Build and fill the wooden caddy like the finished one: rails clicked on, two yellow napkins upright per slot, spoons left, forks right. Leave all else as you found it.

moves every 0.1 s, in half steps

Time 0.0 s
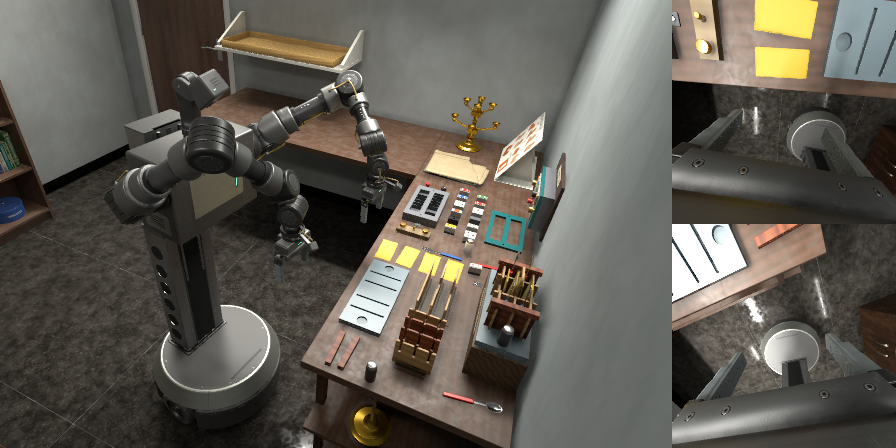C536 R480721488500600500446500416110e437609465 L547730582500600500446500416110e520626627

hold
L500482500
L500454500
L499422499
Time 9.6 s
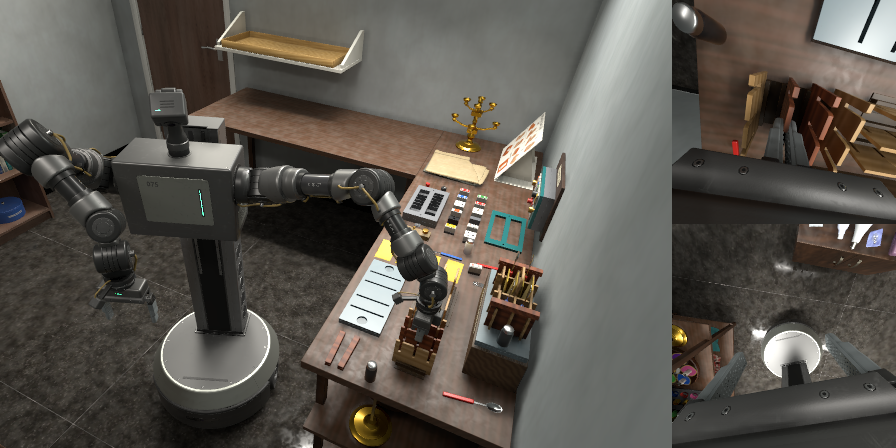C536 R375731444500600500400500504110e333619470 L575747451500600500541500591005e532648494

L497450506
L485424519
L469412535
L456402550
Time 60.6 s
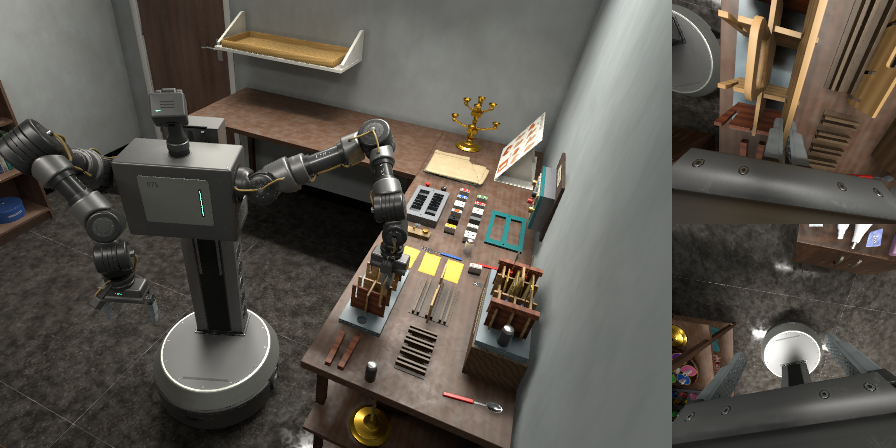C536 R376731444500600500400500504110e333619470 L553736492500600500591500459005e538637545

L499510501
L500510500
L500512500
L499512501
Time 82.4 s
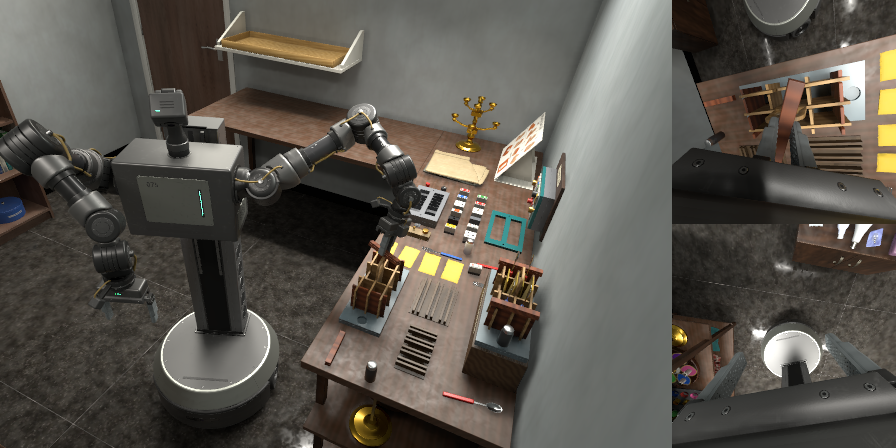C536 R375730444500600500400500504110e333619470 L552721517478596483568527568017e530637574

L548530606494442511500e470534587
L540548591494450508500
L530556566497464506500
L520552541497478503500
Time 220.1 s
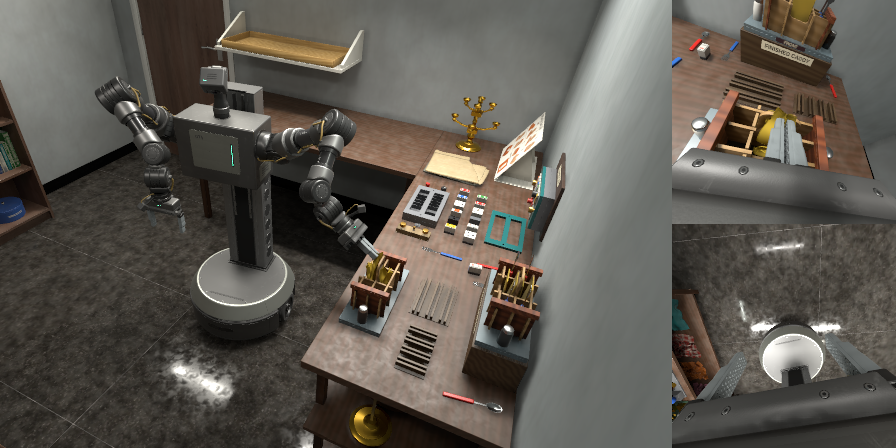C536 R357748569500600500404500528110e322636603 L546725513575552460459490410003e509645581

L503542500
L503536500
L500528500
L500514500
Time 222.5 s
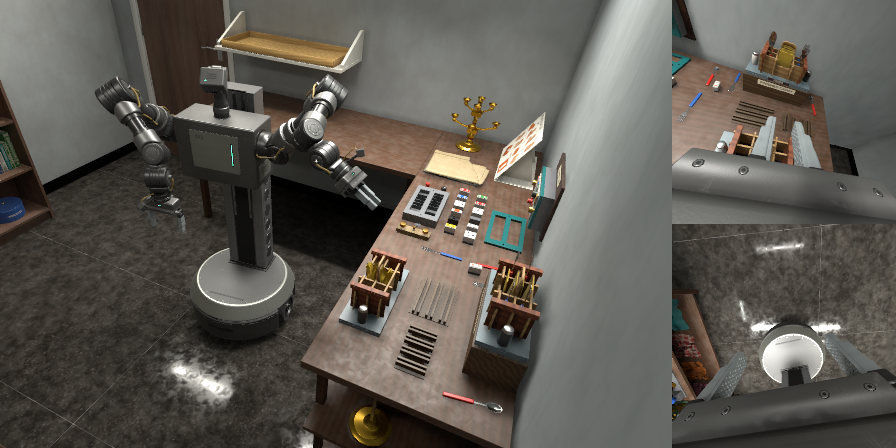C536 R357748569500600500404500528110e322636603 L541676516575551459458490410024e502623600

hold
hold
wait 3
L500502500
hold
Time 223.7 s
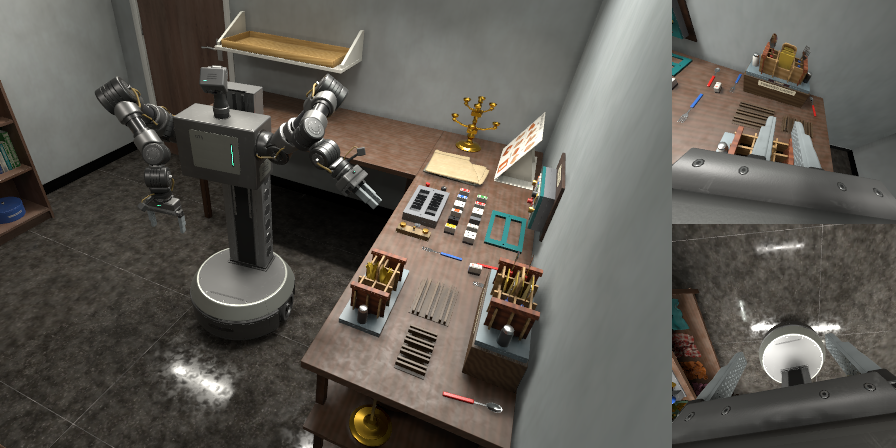C536 R358748568500600500404500527110e323636602 L543676517576551460459490409024e502623601

B500500539
L506500503 B500500550
R503498500 B500500560
R503500500 L503500503 B500500568
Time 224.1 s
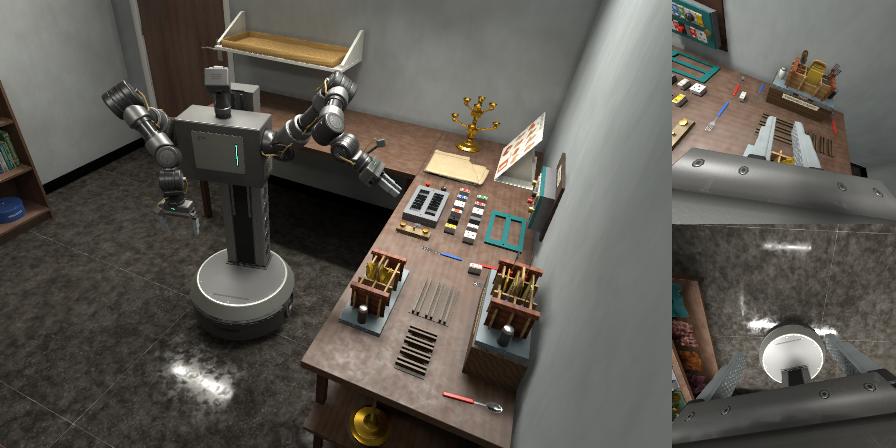C536 R373748564500600500401500514110e333636593 L563676538581551471472490405024e511623616

R503500500 B500500575
L501500504 B500500581
B500500582
B500500583
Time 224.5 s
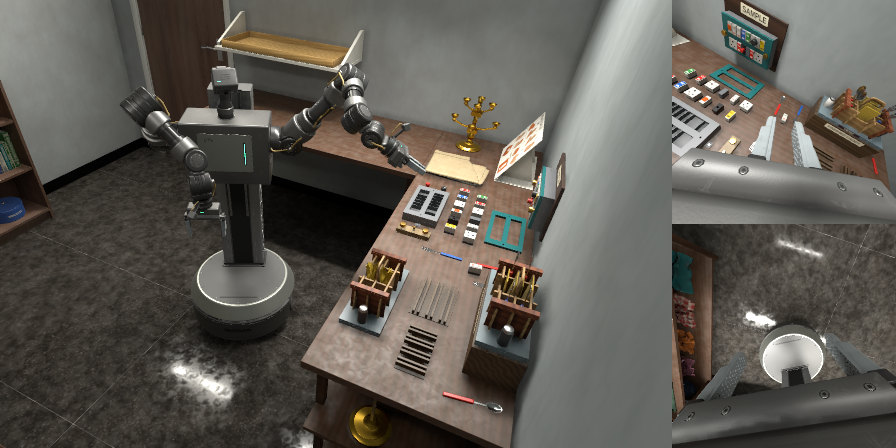C536 R395748561500600500400500495110e354636581 L586676573585551487490490401024e522623643

B500500579
B500500575
L499498499 B500500567
B500500558
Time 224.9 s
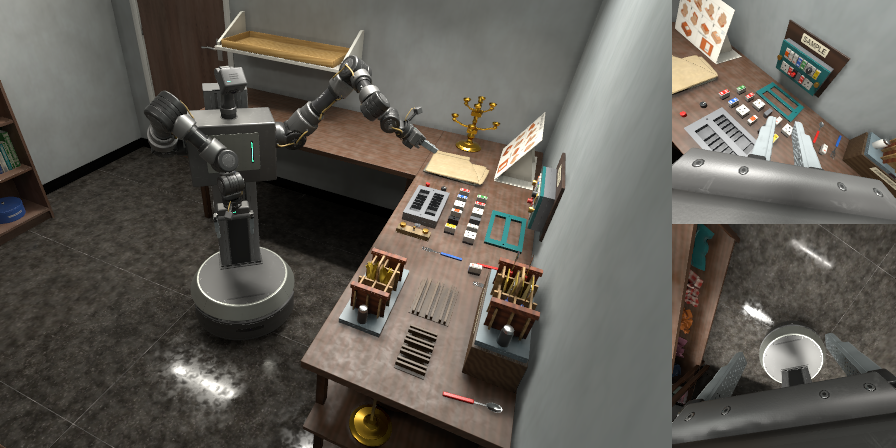C536 R423748564500600500404500471110e375636574 L606676621585551507514490402024e526623670

B500500547
R497500500 L497498497 B500500534
R496500498 L496498496 B500500522
L497498494
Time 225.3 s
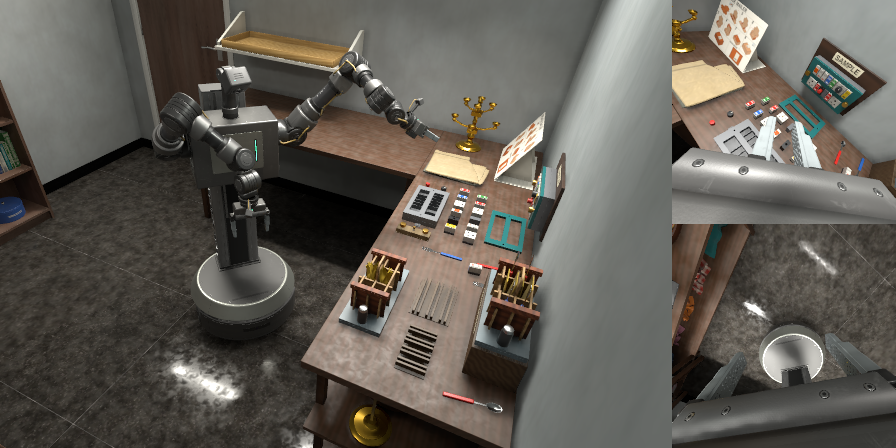C536 R435748568500600500408500461110e386636572 L610676644584551516525490404024e526623684

R497500497 L497500494 B504500499
B511500493
B519500490
B526500487
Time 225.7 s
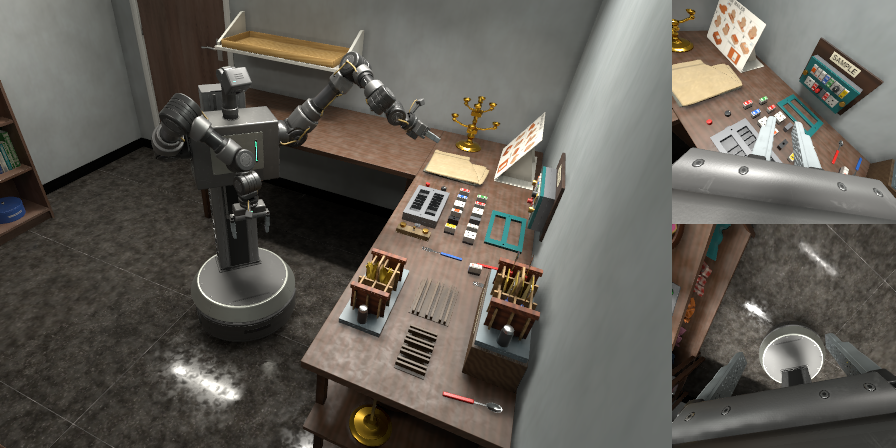C536 R435747565500600500408500461110e386636569 L610676640584551516524489404024e527623678

B532499483
B539499480
R497500500 L499498496 B546499477
B552499476
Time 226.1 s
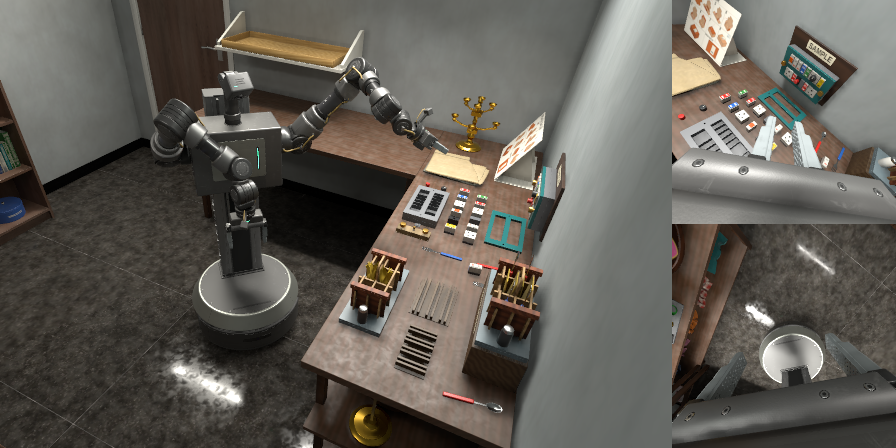C536 R434747548500600500406500467110e386636555 L614676612585551511519490402024e533623657

B557498471
R500502497 B562498469
B566498467
B570498466
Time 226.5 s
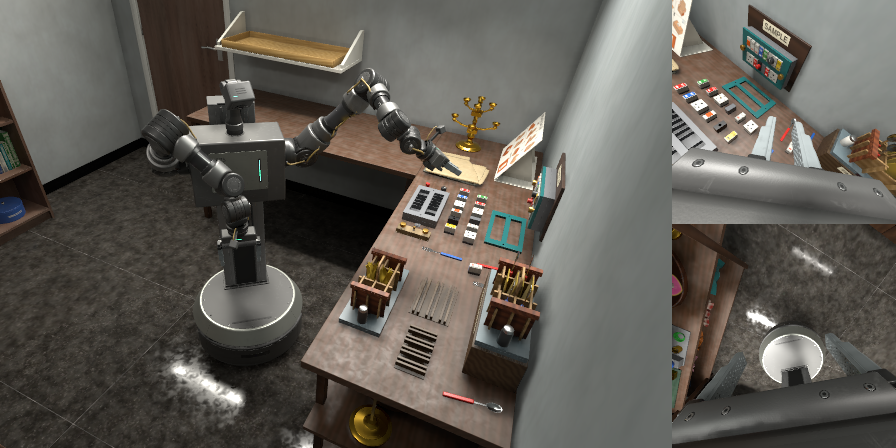C536 R432748522500600500403500475110e384636533 L617676570586551503510490401024e539623622

B573498463
R499500499 B575497462
B577497461
B577497461
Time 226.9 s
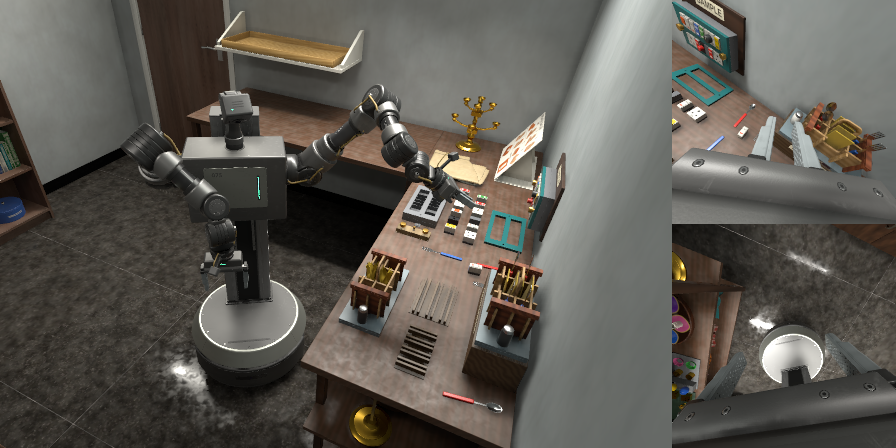C536 R425748490500600500401500486110e379636507 L615676517586551494499490401024e543623578

L496498498 B577497463
B577497462
B575497464
B574498464
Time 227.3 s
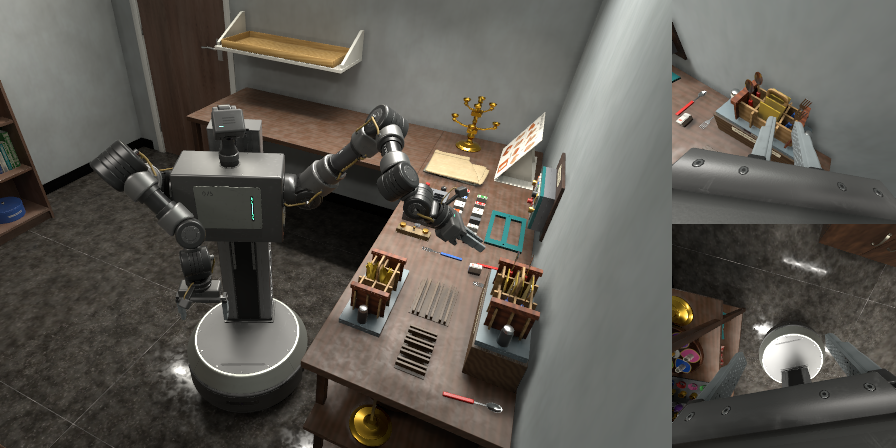C536 R416748459500600500400500497110e372636481 L607676465584551485489490401024e543623533

B570498465
B567498466
B562498468
B558498472
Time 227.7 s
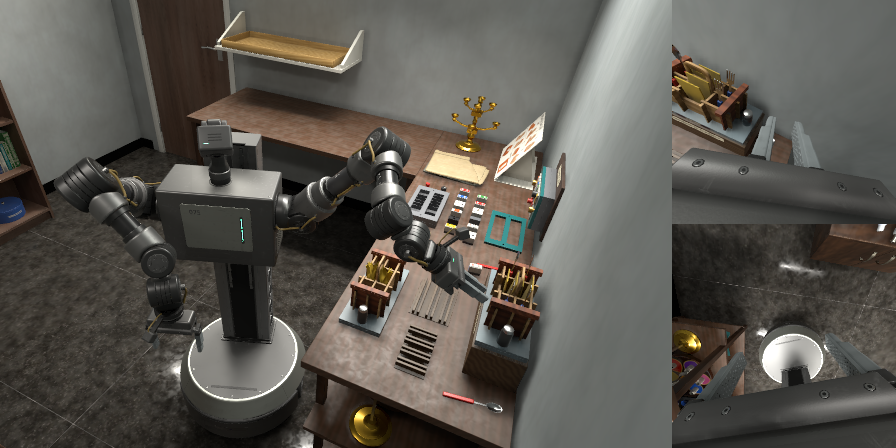C536 R405748432500600500400500506110e363636459 L595676420583551477479490403024e538623494

B552498474
B546499477
L501498504 B540499481
B533499484
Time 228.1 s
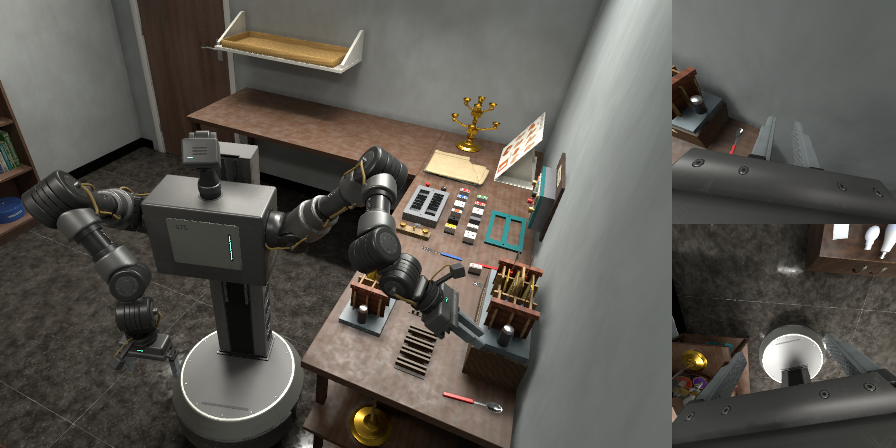C536 R395748414500600500401500513110e355636443 L585676389581551471473490404024e532623467

R503498503 L503498506 B526499486
B519499492
B511499496
hold
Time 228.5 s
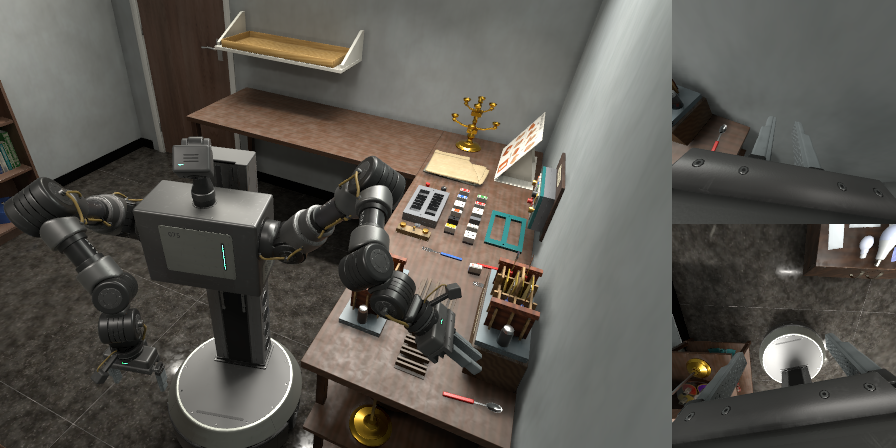C536 R391748406500600500401500516110e352636437 L580676377580551469470490405024e530623456

hold
hold
hold
hold
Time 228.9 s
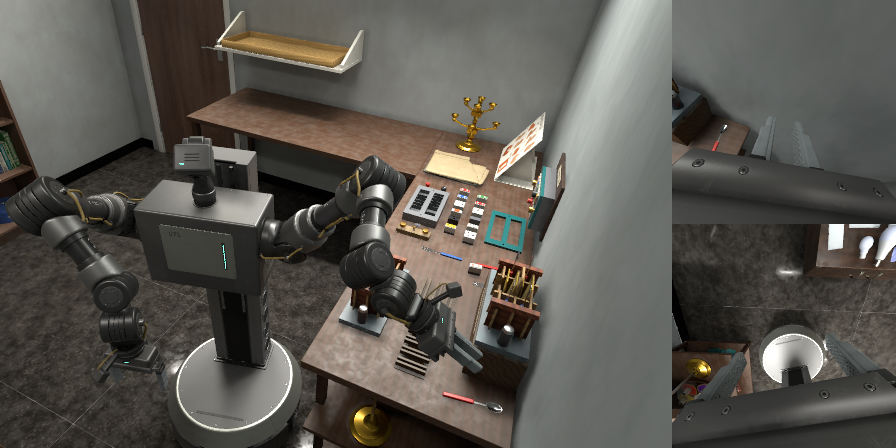C536 R391747407500600500401500516110e352636437 L580676377580551469470490405024e530623456

hold
hold
hold
L506508503488488508500 B500500500
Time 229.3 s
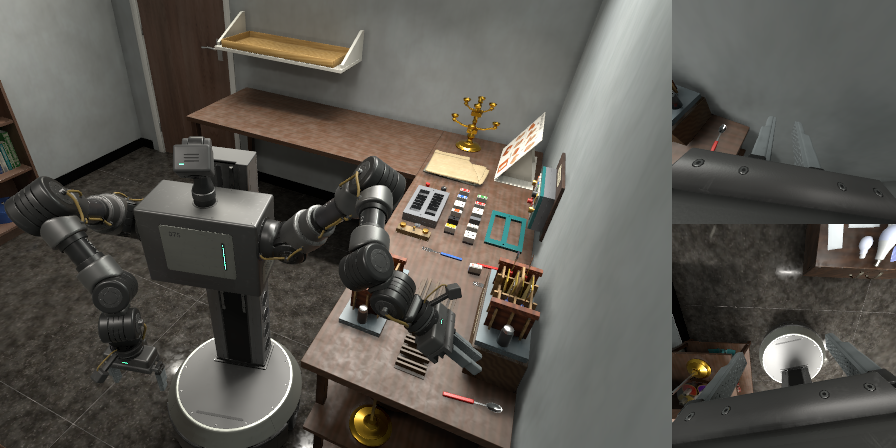C536 R391748407500600500401500516110e352636437 L580676377580551469470490405024e530623456

L511518506476476518500
L520528509461464526500
L522532512455458529500
L524534513454454530500
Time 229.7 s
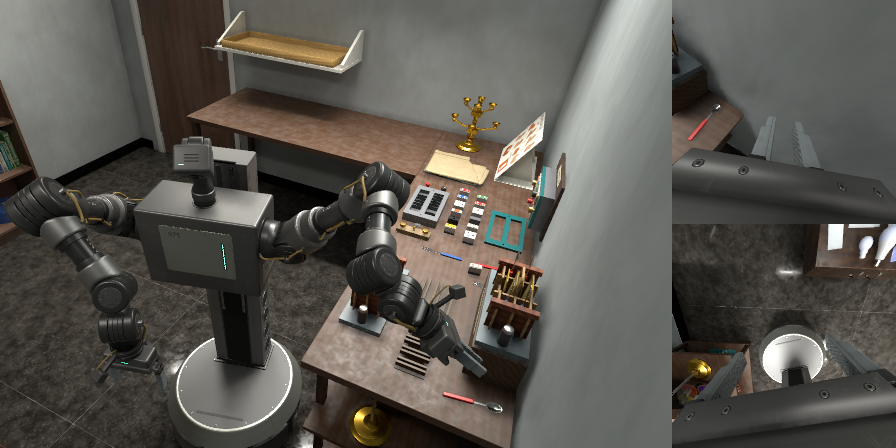C536 R391748407500600500401500516110e352636437 L583681378578557474494465407024e533626454

L522534512454452530500
L521534513454450530500e514516495
L519534515455450529500e513514496
L519532515456448526500e514516495
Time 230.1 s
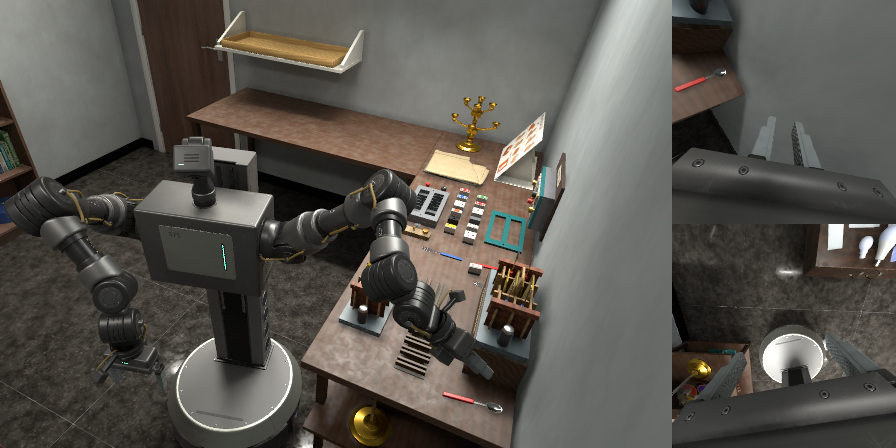C536 R391748407500600500401500516110e352636437 L587688381573565480534440427024e537630453

L519534515456448526500e511512495
L519534515457446524500e509510495
L517532515458446523500e504508493
L517532515458444523500e510514493
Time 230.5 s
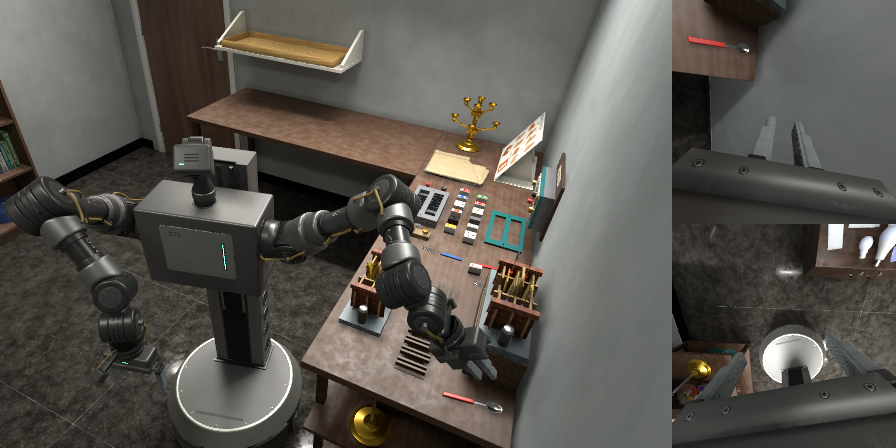C536 R391748407500600500401500516110e352636437 L591695384568572486566432467024e539633452

L515532516460444522500e509512495
L517534517460440522500e511514495
L515532516461440520500e514516495
L515532516463440519500e511514495
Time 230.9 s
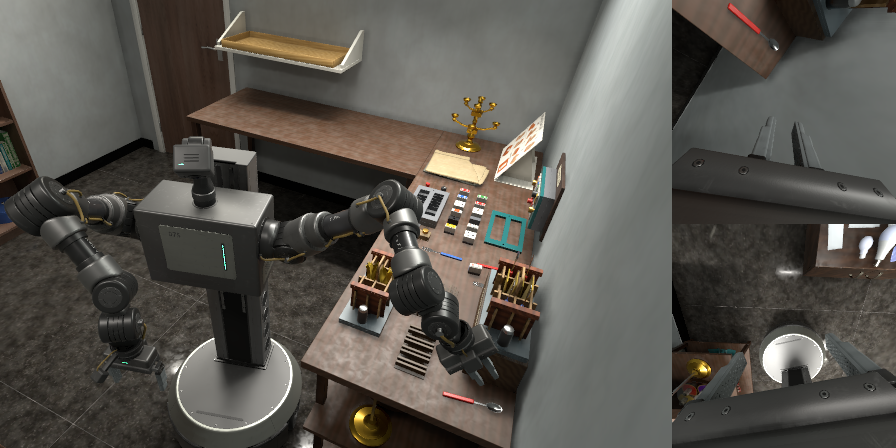C536 R391747407500600500401500516110e352636437 L594702387561579492579441516024e542636451

L514532514466440519500e513516496
L512530516467440518500e510514496
L512530516466438516500e511516497
L514532517467436515500e513518499
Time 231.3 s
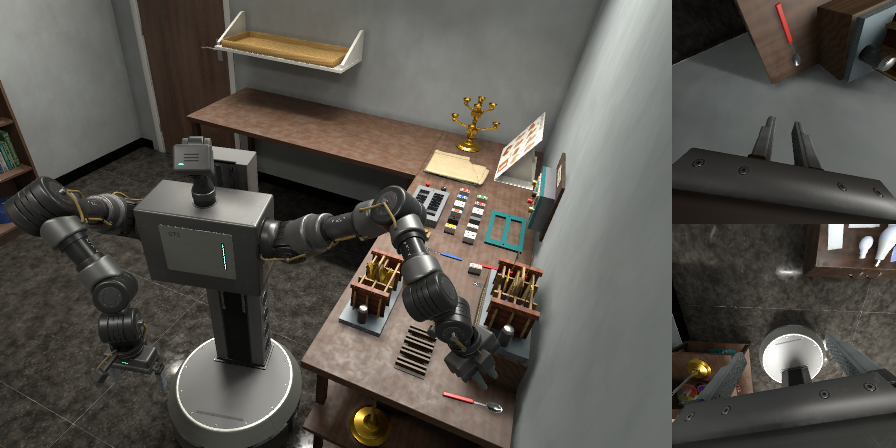C536 R391748407500600500401500516110e352636437 L597708390553585496568460561024e544639450

L514530517467436515500e511516497
L511530517470436515500e511516497
L511530517471434513500e510514496
L509530519473434512500e514518498
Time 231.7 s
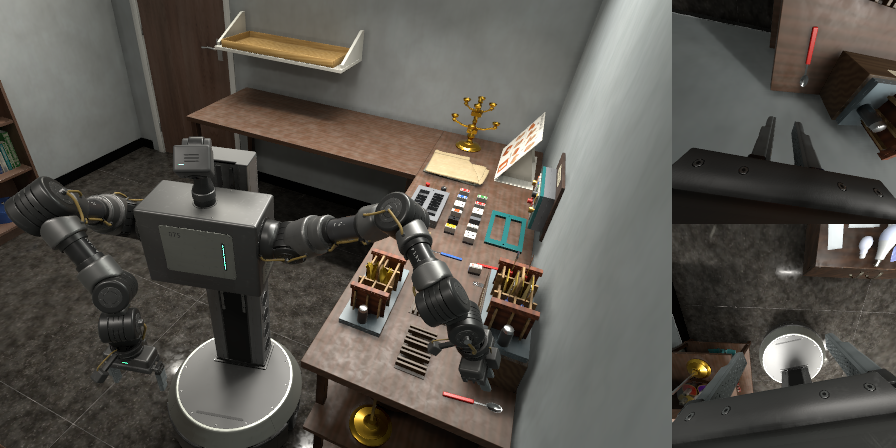C536 R391747407500600500401500516110e352636437 L600715394545589500536482592024e546642450

L511528517473434512500e513516499
L509530519473434512500e513516499
L511528517474432511500
L508528517477432511500e513520499
